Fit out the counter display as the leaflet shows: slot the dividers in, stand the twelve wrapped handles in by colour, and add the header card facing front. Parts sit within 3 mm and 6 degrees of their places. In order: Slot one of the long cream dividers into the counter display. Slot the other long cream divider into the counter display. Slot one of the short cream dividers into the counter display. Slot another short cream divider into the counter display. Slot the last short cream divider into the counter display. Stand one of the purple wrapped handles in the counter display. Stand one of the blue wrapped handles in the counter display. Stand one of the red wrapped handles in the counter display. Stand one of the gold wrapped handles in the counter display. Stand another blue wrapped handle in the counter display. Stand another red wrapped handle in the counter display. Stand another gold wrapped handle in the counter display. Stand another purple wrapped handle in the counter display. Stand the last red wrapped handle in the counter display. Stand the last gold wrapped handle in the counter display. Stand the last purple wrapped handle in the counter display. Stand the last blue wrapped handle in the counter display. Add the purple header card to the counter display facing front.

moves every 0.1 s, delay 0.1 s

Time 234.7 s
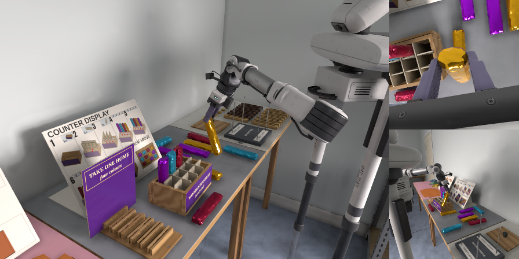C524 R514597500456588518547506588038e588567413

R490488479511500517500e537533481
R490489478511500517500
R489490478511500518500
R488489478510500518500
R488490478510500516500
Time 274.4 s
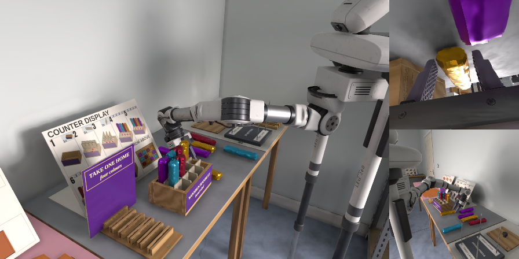C524 R501653509547582467558500581051e534577468

hold
hold
hold
hold
R500500500500500500496
hold
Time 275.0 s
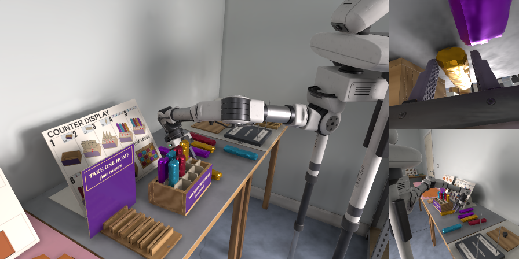C524 R501653509547582467558500581043e534577468

R500500500500500500496
hold
R500500500500500500496
hold
R500500500500500500496
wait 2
R500486500501499501500
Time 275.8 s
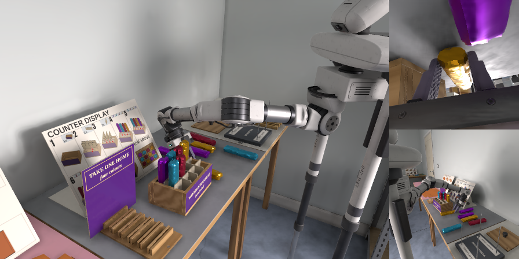C524 R501653509547582467558500581039e534577468

R500473499502499504500
R501464498504499508500
R502465497505500511500
R502465497507499514500
R502466497509499517500
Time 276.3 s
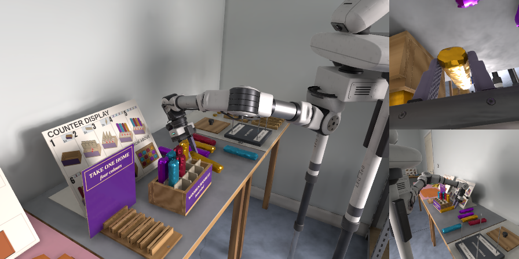C524 R502638508534590474557502582039e541564459

R502466497509499518500e529478465
R502466497509499518500e527493462
R502465497509499517500e525506461
R502465496509499518500e524511463
R502464496509499518500e526505468
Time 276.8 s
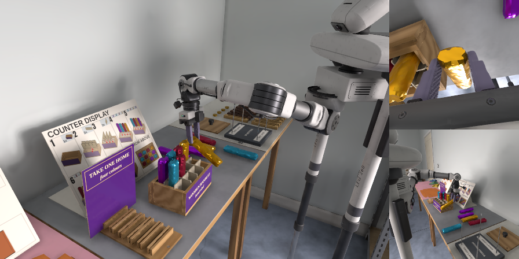C524 R503620506504599489555507584039e555560440

R501464497509499518500
R502464497509499518500e529497475
R502464497509499518500e525510474
R502466494509499517500e525515474
R502470492509499517500
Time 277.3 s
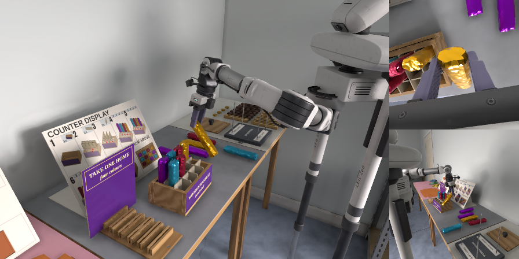C524 R504602504473596505551509586039e568562426

R504475488509499518500
R505479485510500518500
R506485479511500517500e546520471
R507491476511500517500
R508495473510500517500
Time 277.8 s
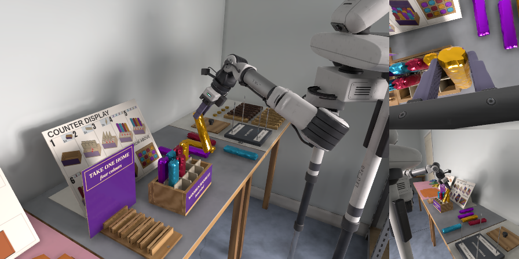C524 R506593495446581521547509588039e589571412

R508497472511500517500
R508497470511500517500
R509497470511500517500
R510496470510500517500
R510497470510500517500
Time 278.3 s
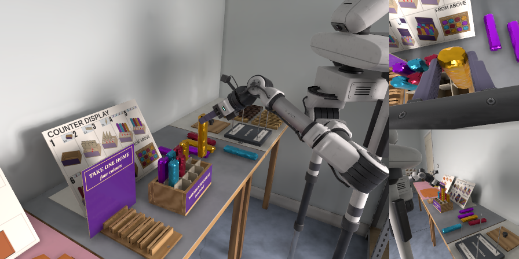C524 R510591481425556534545505589039e614599405

R510497470511500517500
R511497470511500517500
R510498472510500515500
R508501475509501513500
R501506481506501508500
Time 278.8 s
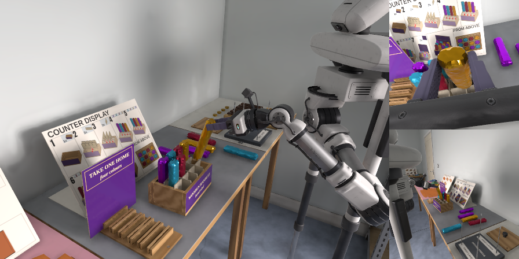C524 R515590466414527542544501590039e633629414

R495510487503500504500
R494508494
hold
hold
R500500500
hold
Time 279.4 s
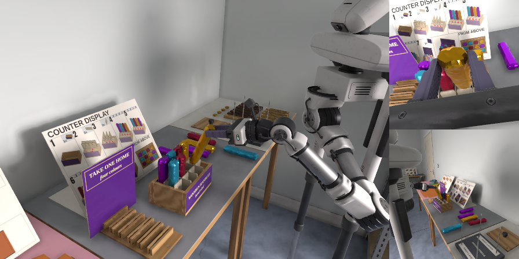C524 R514593463413523543544500590039e634635417

R495502501501501501500
R486507504502501503500
R483512504502501504500
R490514502502501504500
R499512500
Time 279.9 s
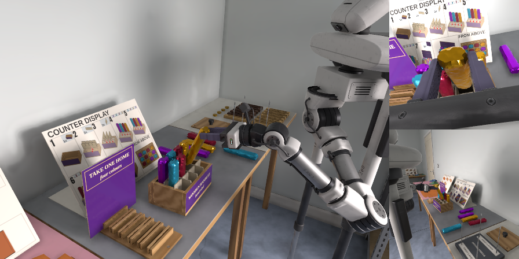C524 R509597464413518545546500589039e631640420

R502509499
R503506499
R503504498499500499500
R500501500498500496500
R492499504495500490500
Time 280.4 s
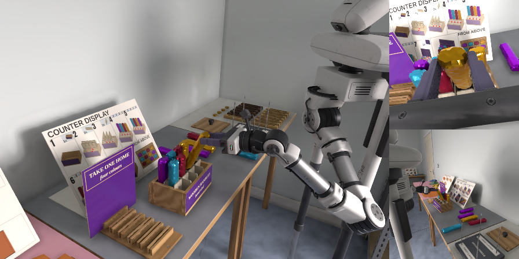C524 R510600463413519545546500589039e633642421

R484501508493500485500
R480505510491500482500
R479512511490499482500
R481519512489499483500
R486519510491499487506
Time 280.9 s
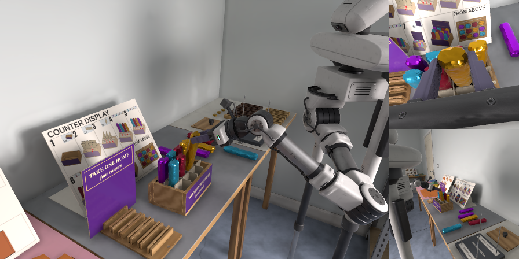C524 R501604468422550539546501589038e617618408

R493511505
R498504501499500498500
hold
hold
hold
hold
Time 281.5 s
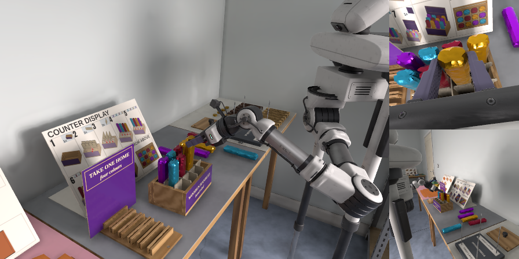C524 R499607470426556537545502589038e613614407

R499513502499500499500
R497525503498500497500
R496528502498500496500
R496521500499500497500
R498511500
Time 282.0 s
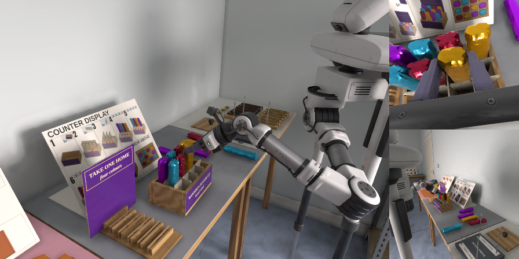C524 R497616470428560535546502589038e612617408

R499504500
hold
R500500500
hold
R500500500
R500501499
R499503499
R499503499
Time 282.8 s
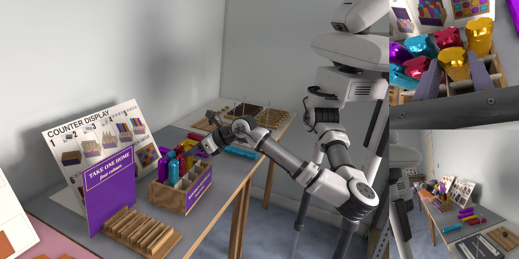C524 R497618470428560535546502589038e612618409

R500503500500500500510
R500501500500500500506
hold
hold
hold
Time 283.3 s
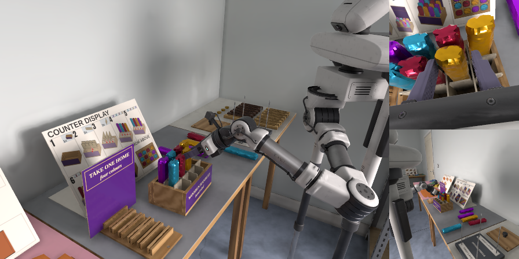C524 R497619470428560535546502589044e613618409

hold
hold
hold
R503493499
R506485498499500500507
R508479498498502500500
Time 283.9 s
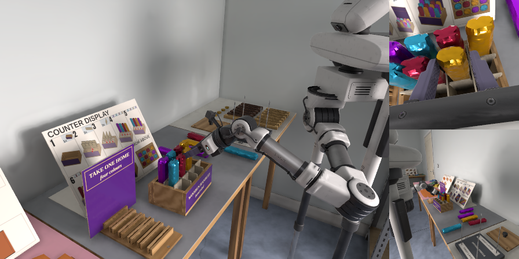C524 R498616470428560535546503589044e613617408

R507480499496504501500
R506484502493506502500
R505490505490508503500
R503497508488510504500
R501501509486512504500
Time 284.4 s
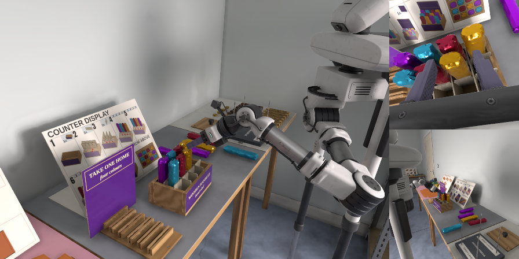C524 R501609471429562535555516582051e613610407

R501504510485513505500
R501504511485513505500
R501504512485513505500
R501503513485513504500
R501503514485513504500
